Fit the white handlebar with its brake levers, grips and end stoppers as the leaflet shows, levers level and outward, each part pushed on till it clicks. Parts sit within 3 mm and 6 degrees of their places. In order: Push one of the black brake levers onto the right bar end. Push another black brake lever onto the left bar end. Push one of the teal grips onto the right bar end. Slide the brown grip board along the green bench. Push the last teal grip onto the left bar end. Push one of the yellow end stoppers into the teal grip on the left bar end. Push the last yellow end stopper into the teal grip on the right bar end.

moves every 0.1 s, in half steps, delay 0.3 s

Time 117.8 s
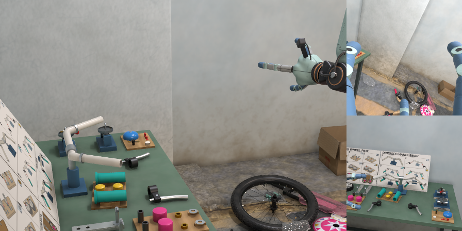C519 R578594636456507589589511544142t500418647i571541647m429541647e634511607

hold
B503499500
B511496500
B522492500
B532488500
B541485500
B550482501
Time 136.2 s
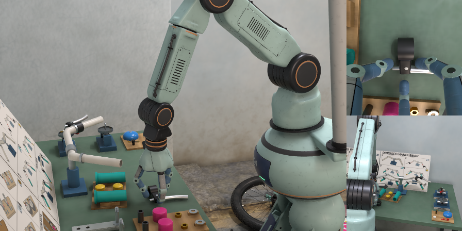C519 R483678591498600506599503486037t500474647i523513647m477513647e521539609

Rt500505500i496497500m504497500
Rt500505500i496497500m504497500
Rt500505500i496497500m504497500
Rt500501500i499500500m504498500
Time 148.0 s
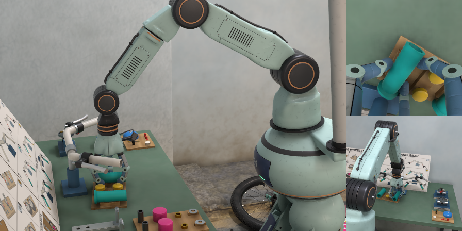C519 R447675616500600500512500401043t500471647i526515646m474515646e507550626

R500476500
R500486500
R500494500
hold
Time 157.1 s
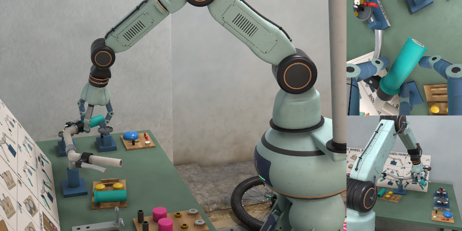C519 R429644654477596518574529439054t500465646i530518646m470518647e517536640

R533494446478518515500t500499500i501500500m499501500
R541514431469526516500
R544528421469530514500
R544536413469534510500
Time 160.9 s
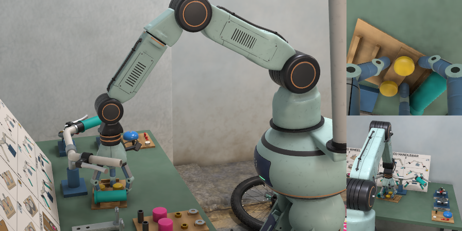C519 R451678602500600500512500401049t500469647i528516646m471517647e508551619

Rt500503499i498498499m501499499
Rt500508498i495497498m504498498
Ri496497498
Ri497496498m503497499
Rt500505499
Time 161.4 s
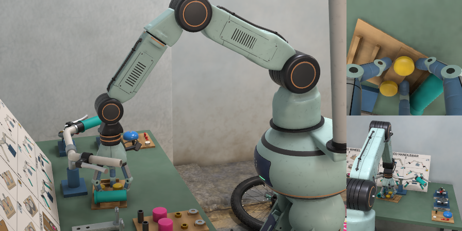C519 R451678602500600500512500401042t500470647i523515646m475515646e508551619

Ri498495499
Rm501496499
hold
Ri496496498m503497499
hold
R501500502
R502500508
R505500515
R507500523
R511500528
R511500530
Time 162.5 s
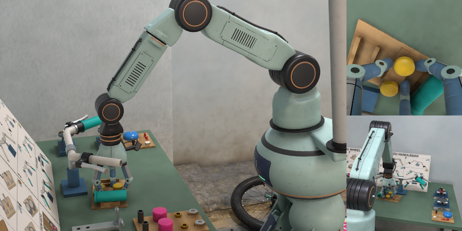C519 R451678602500600500512500401040t500471647i522515646m477515646e508551619

R510500526
R505500517
R503500510
hold
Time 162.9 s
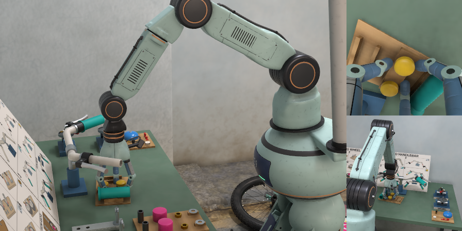C519 R453678608500600500512500401040t500471647i522515645m477515646e509549622

hold
hold
Rt500503499i499498500m501498500
Rt500501500i499500500m500500501
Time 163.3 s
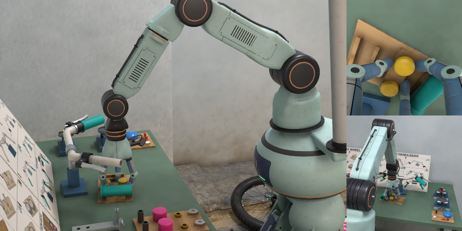C519 R454678610500600500512500401042t500470647i522516646m476516646e509548623

Rt500498500i502501500m498501500
Rt500496500i504502500m496502500
Rt500495500
hold
Ri502501500
Ri502500500m499500500
Ri502500500
hold
R500496500
R500490500
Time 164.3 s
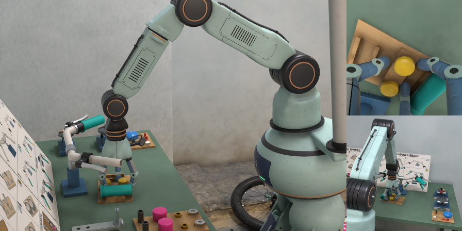C519 R454678610500600500512500401051t500465647i527517646m472517646e509548623

R502480499i501500500m499500500
R501466497501500502500t500500499
R505456488498500507500t500497499i505502500m495502500
R511454474496500514500i505502501
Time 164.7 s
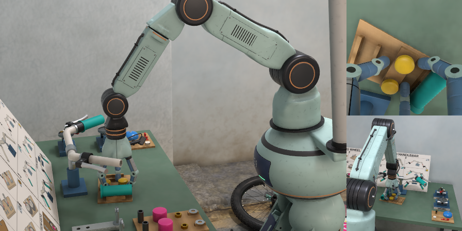C519 R454676610500600500512500401051t500465647i528517646m472517646e510547623

R515458460494500521500t500498500
R517466448491500526500
R517476453491500524500
R513484467493500519500
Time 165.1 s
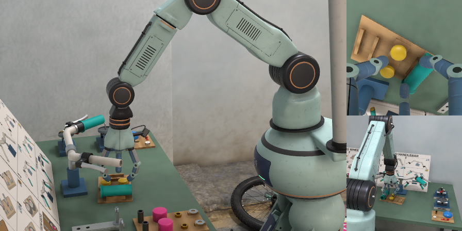C519 R455667606492600498512499401059t500462646i532519646m468519646e515540623

R507492481497500511500
R501496491
R501498497498500501500
hold
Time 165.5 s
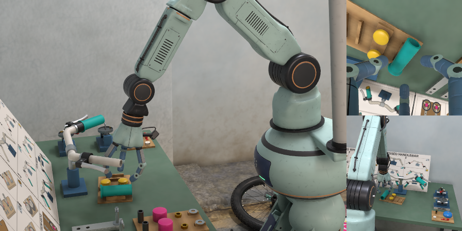C519 R458662597476597492513495401060t500462646i533519647m467519646e523532620

hold
hold
R496506499503500495500
R492512496505500488500
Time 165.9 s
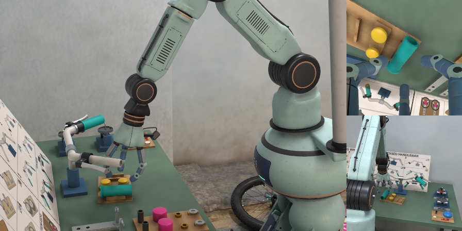C519 R458662597475596492513495401060t500462646i533519647m467519646e524532620

R486520494508500479500
R481528493508500472500
R483534493508498472500
R488536495508498479500
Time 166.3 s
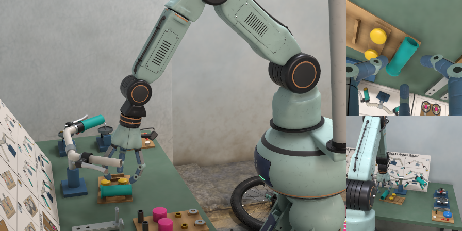C519 R456664596484599495513497401060t500462646i533519647m467519646e520536619

R493536498505500488500
R496536499
R498526501
R500518500
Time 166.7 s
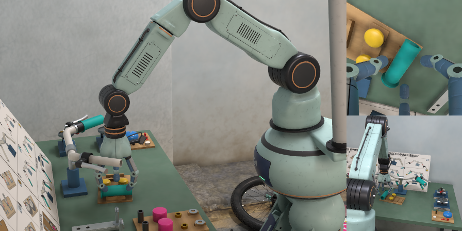C519 R454672595500600500513500401060t500462646i533519647m467519646e512547616

hold
hold
Rt500505500i495497500m504497500
hold
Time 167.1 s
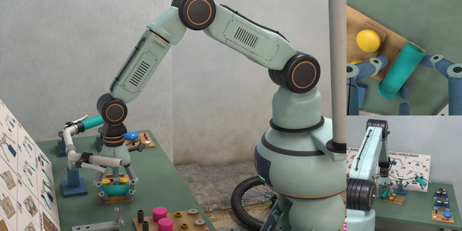C519 R454677595500600500513500401060t500462646i533519647m467519646e510550615

hold
Rt500504500i495497500m504498500
Rt500504500m504498500
Rt500501500i499499499m501500500
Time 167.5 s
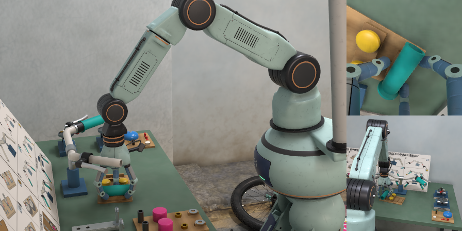C519 R454676595500600500513500401051t500467646i529517647m471517646e510550615

Rt500501500i498499499m501499500
Rm501499500
Ri498499500
hold
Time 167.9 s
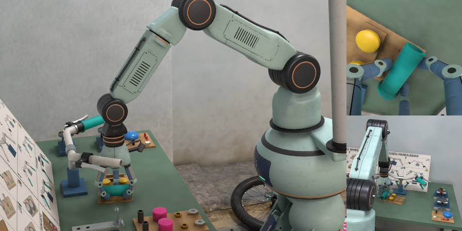C519 R454676595500600500513500401045t500470646i526515646m473516646e510550615

hold
R500494500t500501500
R500484500i499499500
R500474500
R500466500
R500470500
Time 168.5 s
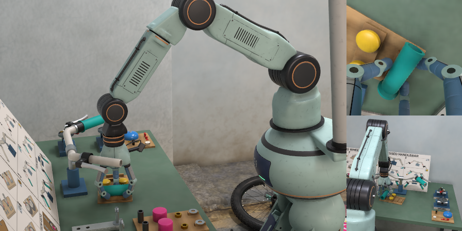C519 R454676595500600500513500401043t500470646i524514646m474515646e511549616

R500480500t500501500m501499500
R500490500
hold
Ri499499500
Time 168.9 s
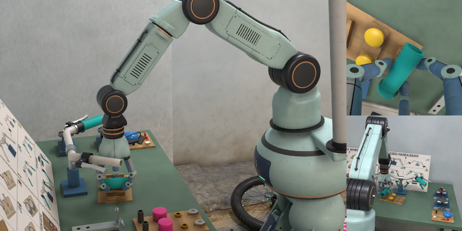C519 R454669595500600500513500401043t500470647i524514646m474515646e513545616

Rt500501500
R502500499
R512496498498502501500
R523492495498504501500
R543486491496508501500
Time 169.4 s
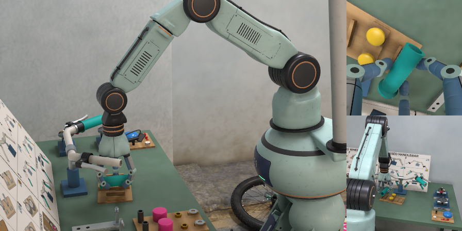C519 R454669595500600500513500401042t500471647i524514647m475515646e513545616

R561480487492510502500
R580472481490514503500
R590466474489518504500
R589462464487522504500
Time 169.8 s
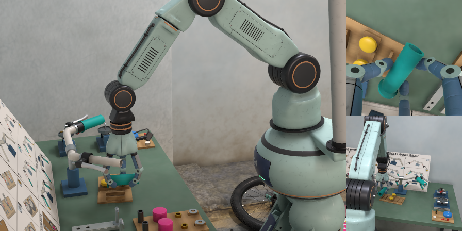C519 R463666593499600497508497400041t500471647i524514647m475515646e519538617

R578458455484524503500
R559454442482526502500
R537452432482528502500
R511454434484526501500
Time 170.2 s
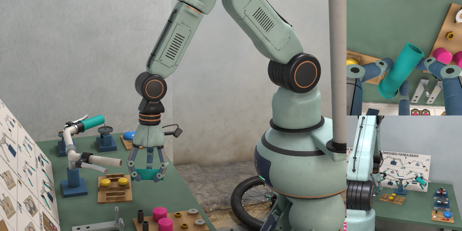C519 R481657585493599487492487401041t500471647i523514647m475515646e532525617

R490460440483522499500
R476470455487514500500
R472480471492510500500
R479490488
